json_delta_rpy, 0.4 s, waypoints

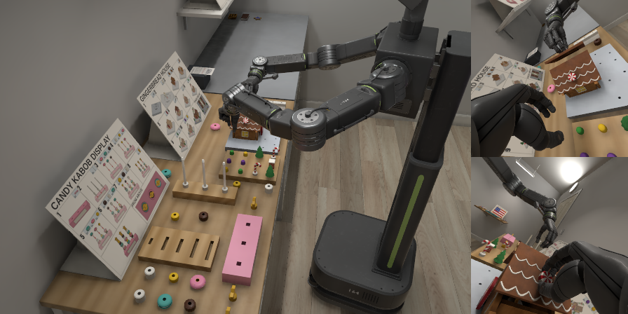R 585 44 135, -15 63 -76, 8 77 63, 15, tips 13 27 104, 20 54 105, 5 54 104, -8 35 48, -18 35 43. L 559 273 160, 0 0 -100, -64 77 0, 30, tips 12 -18 104, 20 -60 105, 5 -60 105, -8 -34 56, -18 -33 50. Base. Camera 37 1373 969, 33 -71 -62, -91 -41 -1

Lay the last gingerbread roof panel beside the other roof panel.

{"right": {"position": {"x": 1.6, "y": -1.2, "z": -11.1}, "rotation": {"roll": 0.5, "pitch": 1.4, "yaw": 1.3}, "grip": 0.00, "thumb": {"thumb_x": 1.0, "thumb_y": 14.1, "thumb_z": -4.7}, "index": {"index_x": -1.2, "index_y": -7.6, "index_z": -2.2}, "middle": {"middle_x": -0.2, "middle_y": -6.9, "middle_z": -2.9}, "ring": {"ring_x": -0.1, "ring_y": 0.1, "ring_z": -0.3}, "little": {"little_x": 0.5, "little_y": -0.8, "little_z": 0.6}}, "left": {"position": {"x": -0.1, "y": -0.2, "z": 0.1}, "thumb": {"thumb_x": -0.1, "thumb_y": 0.0, "thumb_z": 0.0}, "index": {"index_x": -0.1, "index_y": -0.2, "index_z": 0.0}, "middle": {"middle_x": 0.0, "middle_y": 0.1, "middle_z": 0.1}, "ring": {"ring_x": 0.0, "ring_y": 0.0, "ring_z": 0.3}, "little": {"little_x": 0.3, "little_y": -0.2, "little_z": -0.5}}, "base": {"forward": 0.0, "left": 0.2, "turn_left": 0.0}}
